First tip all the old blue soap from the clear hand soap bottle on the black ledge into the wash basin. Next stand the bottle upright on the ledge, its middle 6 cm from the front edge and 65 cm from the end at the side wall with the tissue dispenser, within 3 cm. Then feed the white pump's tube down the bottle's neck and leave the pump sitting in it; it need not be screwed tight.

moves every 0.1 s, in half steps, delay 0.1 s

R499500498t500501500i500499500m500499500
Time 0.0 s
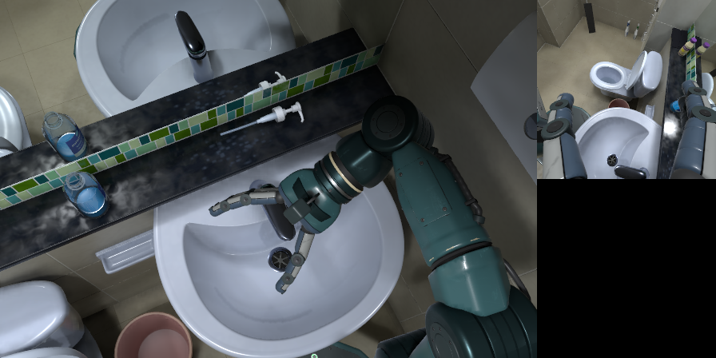C568 R500658295430556457436477573106t500437622i510562623m490562623e556628264

R494504502499502498500t500505500i500495500m500495500
R486512511496508495500
R473524524495516491500t500504500i500496500m500496500
R462540536493522485500t500504500i500496500m500496500
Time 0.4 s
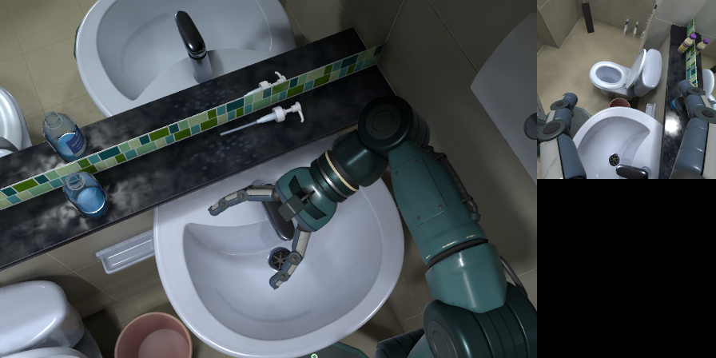C568 R498660296429557458439480576102t500441623i510558624m490558624e555628265

R449554546491530482500t500503501i500498501m500498501
R440564556488538479500t500514503i500489502m500489502
R436570558488542479500t500503501i500497501m500497501
R438574557490542477500t500514502i500488502m500488502
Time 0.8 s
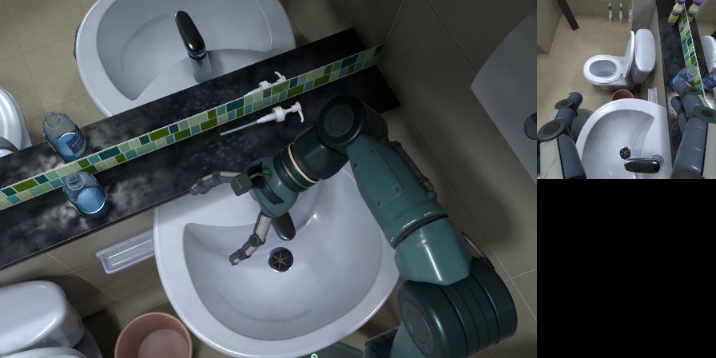C568 R485674309430565472460496591086t500450625i510550625m490550625e547629272

R440576553493544478500t500495498i500505498m500505498
R440578550494546479500t500505500i500496500m500496500
R442580549497546480500t500491498i500507498m500507498
R442582546498546481500t500494498
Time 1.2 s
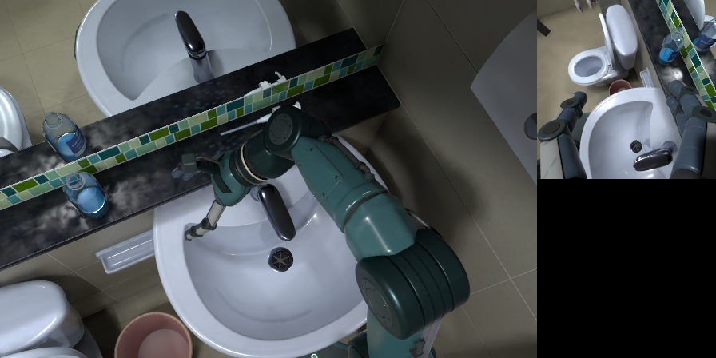C568 R473691321435575489491506599084t500451624i510549625m490549625e537631279

R440584543499548483500
R440584540503550485500
R439584536508552488500
R437582533511552491500
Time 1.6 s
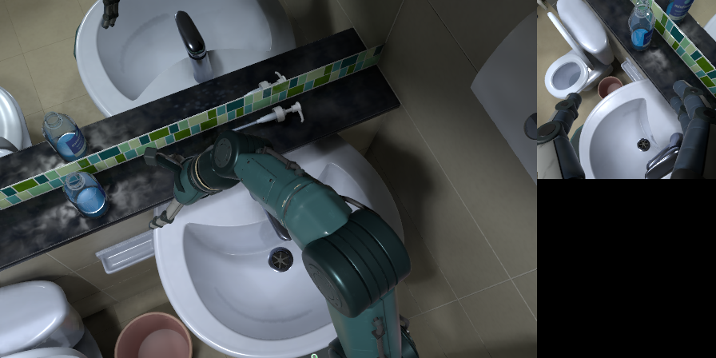C568 R460710331444582512527504596095t500445622i510554624m490554624e523635284

R432578524513550497500
R428572516517550505500
R427564505523546513500
R424556491523542520500e435562493
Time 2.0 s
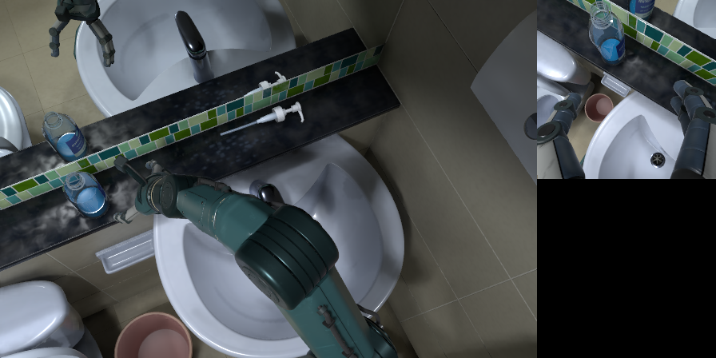C568 R444726335451578539559496581096t500445622i510554624m490554624e506643286

R431542481523536525500e439562482
R432528472521528529500
R446518474517518525500
R463510479511510517500
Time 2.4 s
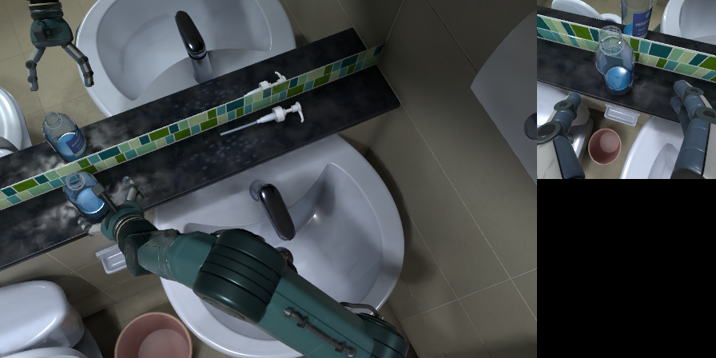C568 R430733331449562560575498566096t500445622i510554624m490554624e494655282

R482504487506504511500
hold
R502498499501500502500
R502498499
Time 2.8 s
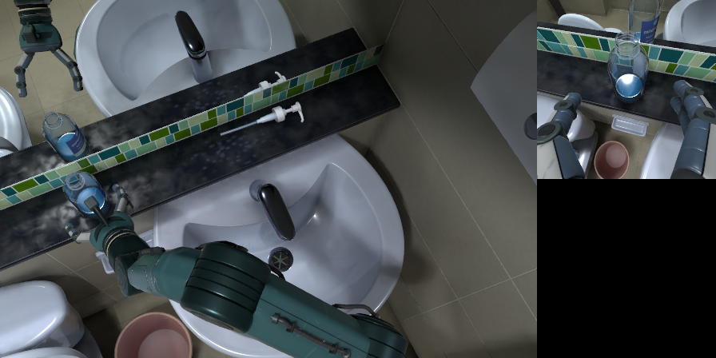C568 R428734330447558562576500565096t500445622i510554624m490554624e492657281

Rt500501500
R498502501t500507500i500496500m500496500
R495508507
R488518517t500505500
R480528526i500496500m500496500
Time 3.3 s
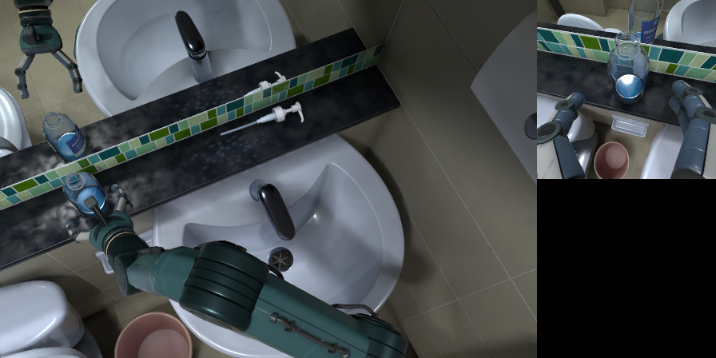C568 R426735331447558562576500565087t500450622i510551624m490551624e490659282

R474534531i500496500m500496500
R473536534t500501500i500496500m500496500
R477534532i500501500m500501500
R478528527t500508501i500494501m500494501
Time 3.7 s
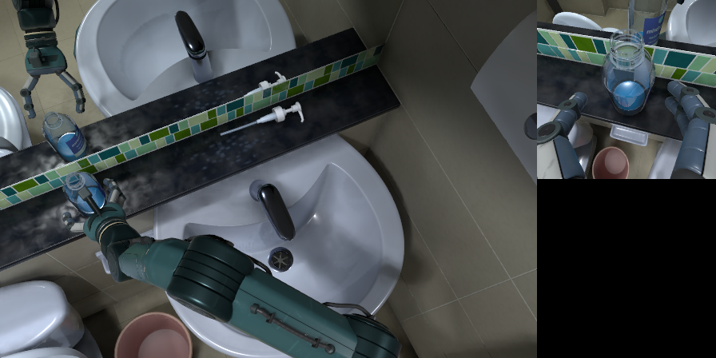C568 R421743338447558562576500565082t500452622i510547623m490547623e485669286

R482520522t500501500i500499500m500499500
R485516517t500509500i500492500m500492500
R490510510t500497499i500502499m500502499
R493506508t500508500i500494500m500494500
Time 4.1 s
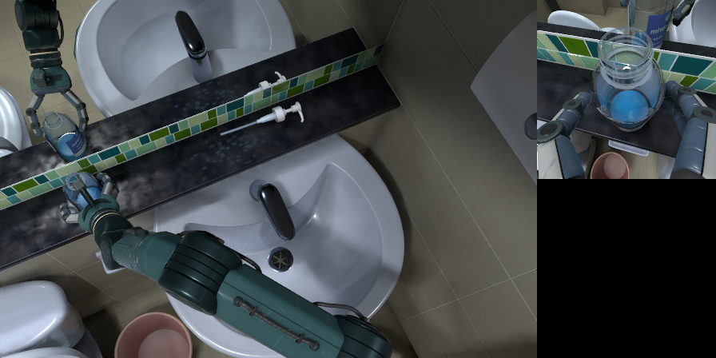C568 R417748343447558562576500565072t500457623i510543624m490543624e482674289

Rt500495500i500503500m500503500
R500500500i500502500m500502500
hold
hold
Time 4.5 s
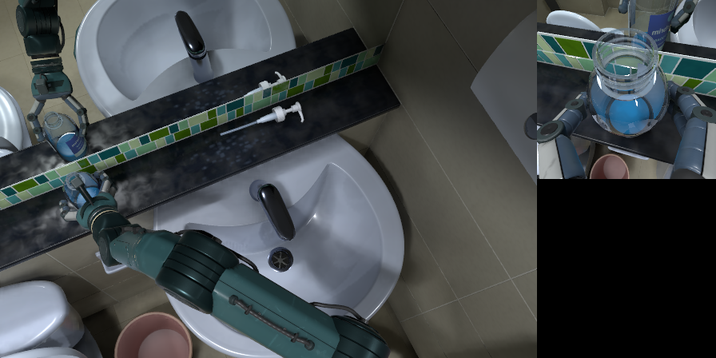C568 R416749344447558562576500565074t500456623i510544624m490544624e482675289

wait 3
R503496498
hold
hold
Rt500502500
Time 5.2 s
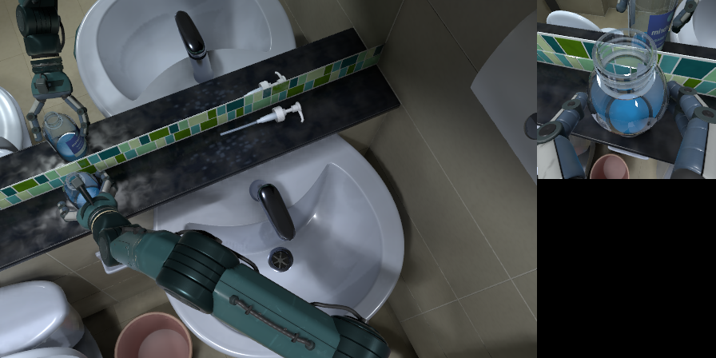C568 R416749344447558562576500565078t500454623i510545623m490545624e482675289

Rt500507500i500496500m500496500
Rt500506500
hold
Ri500496500m500496500
Ri500496500m500496500
Rt500496500i500496500m500496500
Ri500496500m500496500
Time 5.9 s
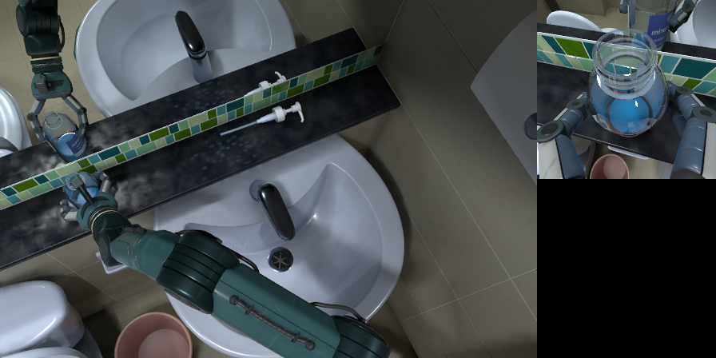C568 R416749344447558562576500565067t500459623i510540623m490540623e482675289

Ri500496500m500501500
Ri500495500
Ri500495500
Rt500503500i500500499m500499500
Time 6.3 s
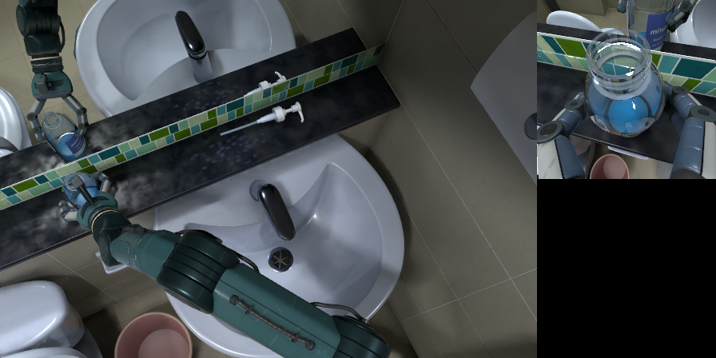C568 R416749344447558562576500565069t500455623i510536623m490540623e482675289

Rt500508500i500497500m500495500
Rt500514499i500493499m500490499
Rt500519498i500488499m500487499
Rm500488499
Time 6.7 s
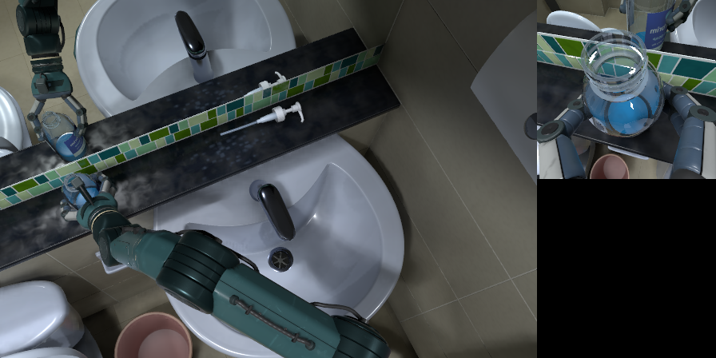C568 R416749344447558562576500565062t500460622i510535623m490537623e482675289

Rt500517498i500485498m500486499
R503494498t500517498i500484498m500485498
R503488495
R510482490500502500500i500485498
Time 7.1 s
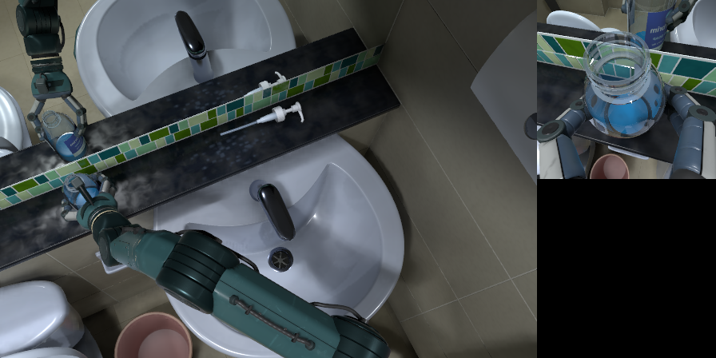C568 R416748344447558562576500565059t500462622i510534623m490536623e482674289

R522478483502506499500
R538476474503512498500
R557480465502518496500
R573486460502524493500
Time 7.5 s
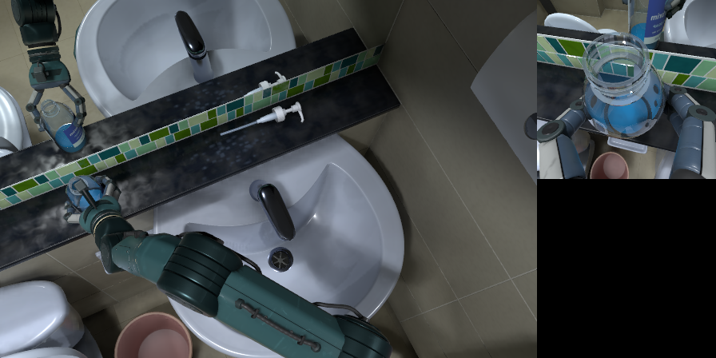C568 R422744340452557566580498560059t500462622i510534623m490536623e484666285

R586494457505530491500
R592498455505534491500
R593498454505534491500
R595498452505534491500
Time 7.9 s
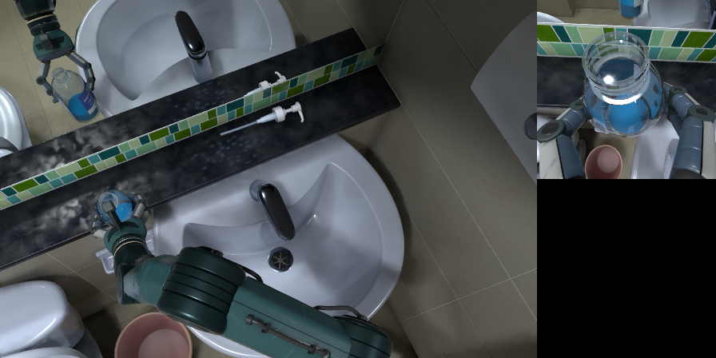C568 R440743331470558576591492541059t500462622i510534623m490536623e484659277

R596500454505536491500e494488464
R595504455505538491500e490496465
R596506457506540488500e484502467
R596508460506542488500
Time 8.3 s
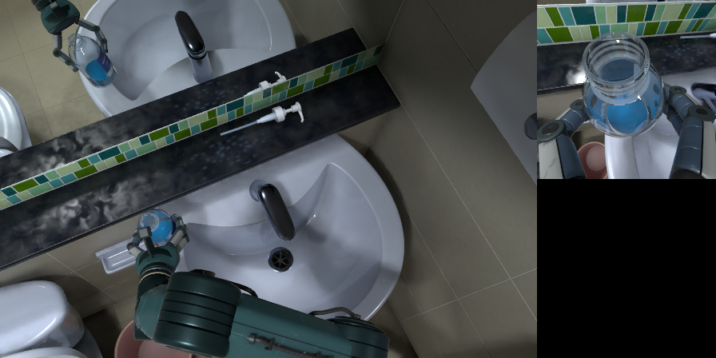C568 R461743322495556583597485516059t500462622i510534623m490536623e483657270

R594510461506544488500
R595514462506544488500
R597514461507544487500
R597514461507544487500
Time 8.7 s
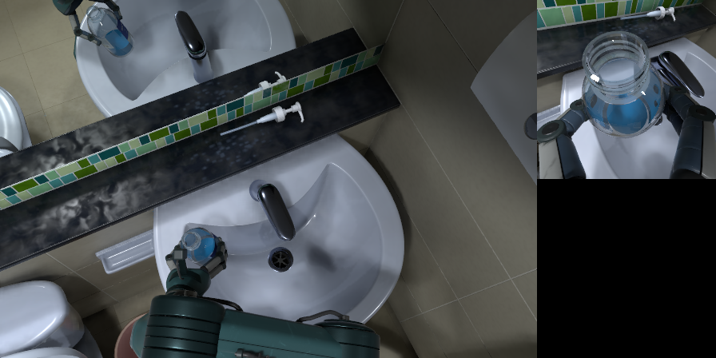C568 R482746314525551582596476486059t500462622i510534623m490536623e478661265

R595514462507546489500
R591512466507542489500
R580510469504536489500
R563508476504530492500
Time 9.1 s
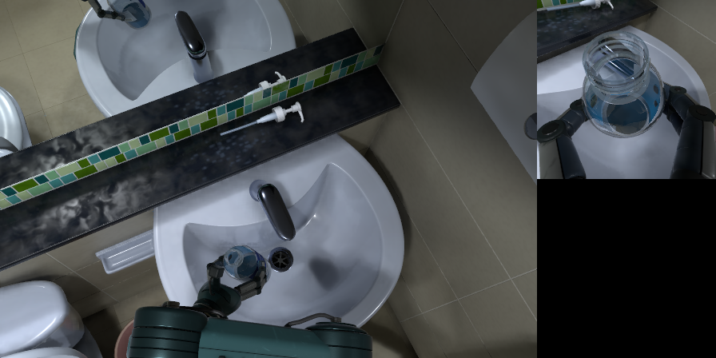C568 R502748306552544573585471456059t500462622i510534623m490536623e473666265

R543506484502522496500
R524504491500512497500
R510500497e506502501
hold
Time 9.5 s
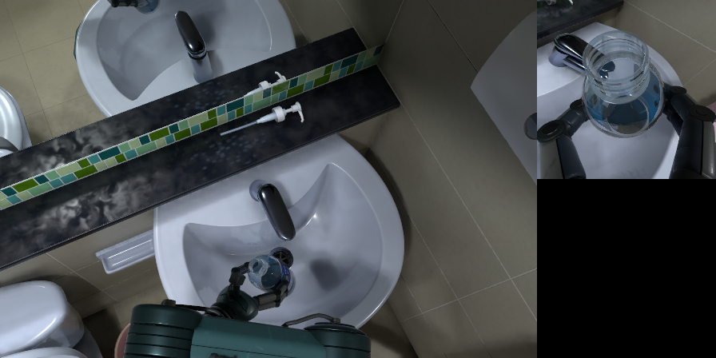C568 R509749303563541566578469446059t500462622i510534623m490536623e472668266

hold
hold
hold
hold
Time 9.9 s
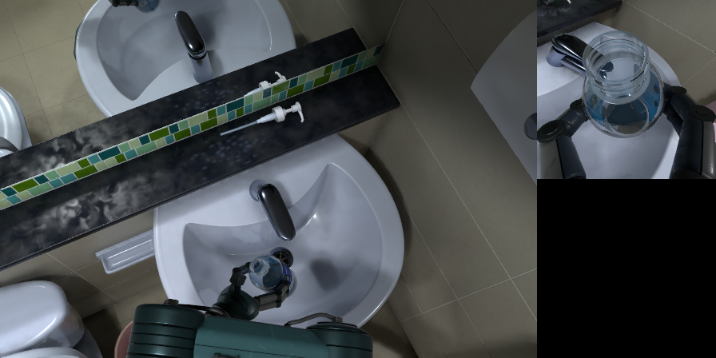C568 R510749303563541566578469445059t500462622i510534623m490536623e473668266

R503500500
hold
hold
R502500499
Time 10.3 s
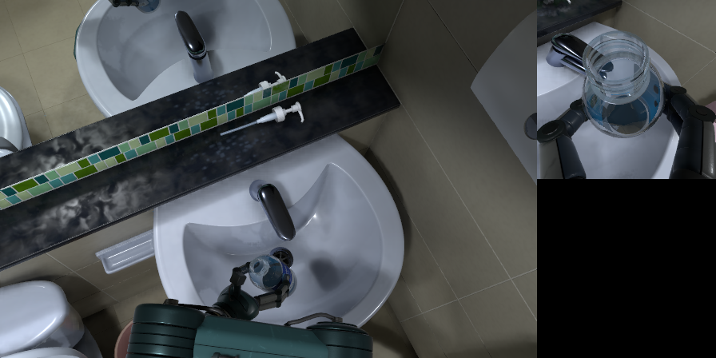C568 R510749303563541566578468445059t500462622i510534623m490536623e473669266

R504502499496498495500
R508504497493494488500
R512508496485490478500
R516512495479486471500
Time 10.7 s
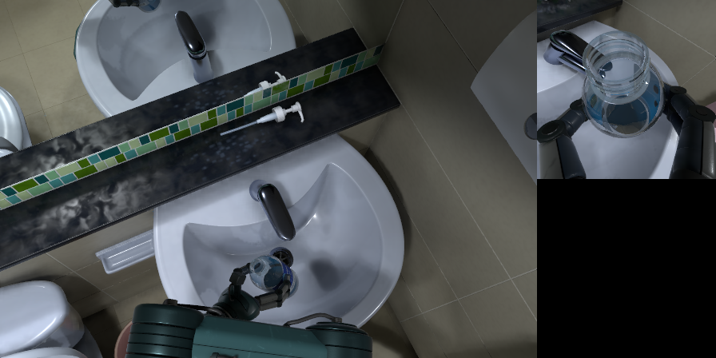C568 R510750303563540566577464448059t500462622i510534623m490536623e472670266

R522516493474482462500
R524518491471480457500
R525518493469482455500
R523516494468482454500
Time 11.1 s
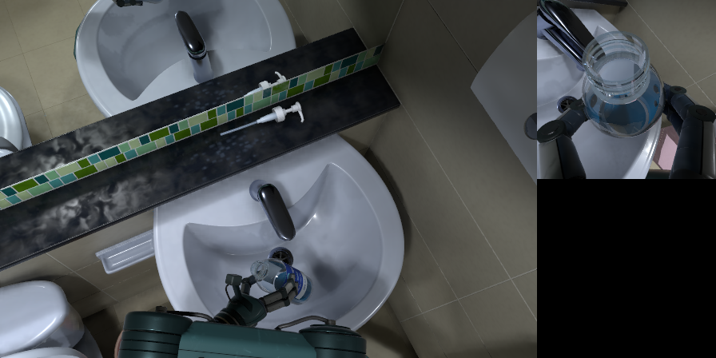C568 R514753302565534567569436466059t500462622i510534623m490536623e468677264

R519516495470482452500
R516516498470484452500
R516516500468486454500
R514514502467486452500
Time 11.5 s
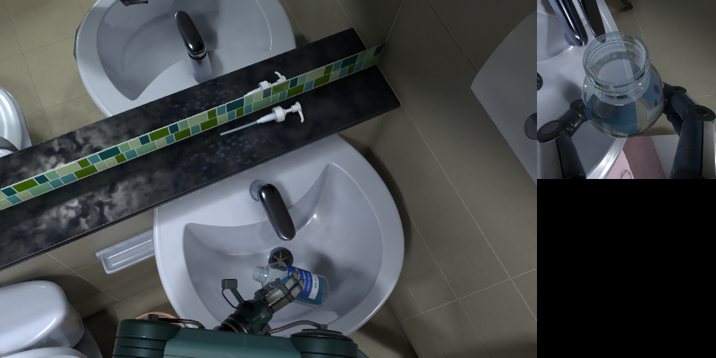C568 R519757301568525569539408495059t500462622i510534623m490536623e464689264

R510510503467486452500e500536500
R505506503467488452500e506528501
R504504505467490452500
R501502507465490453500
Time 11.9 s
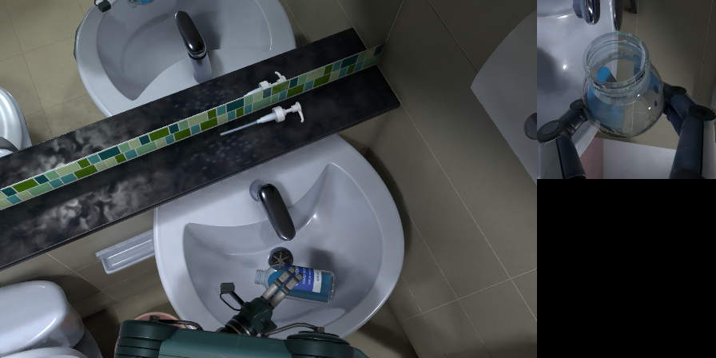C568 R520759302569517570503402521059t500462622i510534623m490536623e464695264

R496498508465490453500t500519498
R495496509465492453500
R495496509465492453500
R492496512465492453500
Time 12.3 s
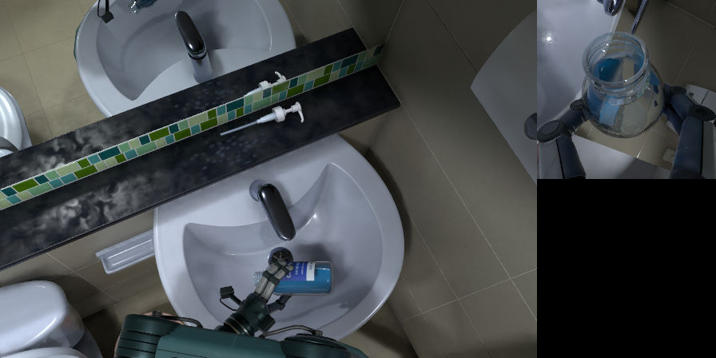C568 R519759304570511571469416544059t500462622i510534623m490536623e463698267

R488496514465494453500
R486496514464496455500
R484496515463496453500
R484494515464496455500
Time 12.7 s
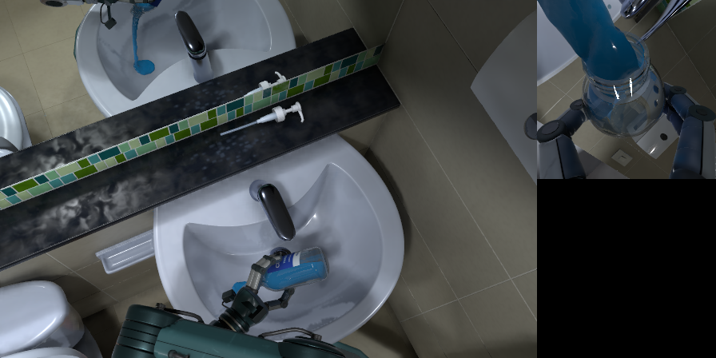C568 R516758307569506572442446561059t500462622i510534623m490536623e463700270

R486494514469496461500
R489496512475498469500
R492498506483498478500
R497498502490498487500
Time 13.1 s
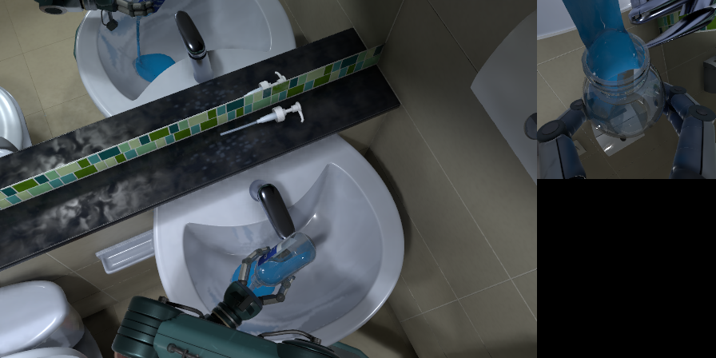C568 R513758309569502572431475568059t500462622i510534623m490536623e463700272

hold
R501500502499500498500
hold
hold
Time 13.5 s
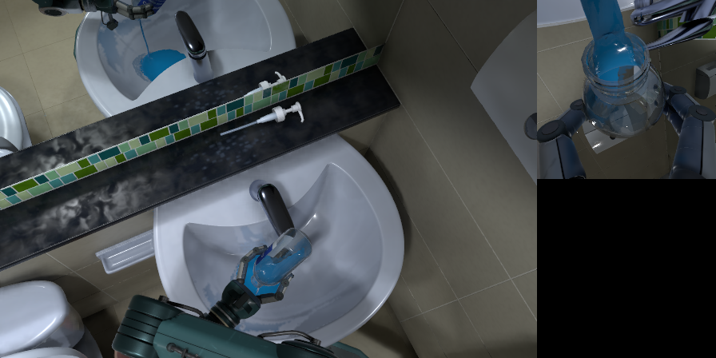C568 R512757310569502573429483568059t500462622i510534623m490536623e463700272

hold
hold
R502498499
hold
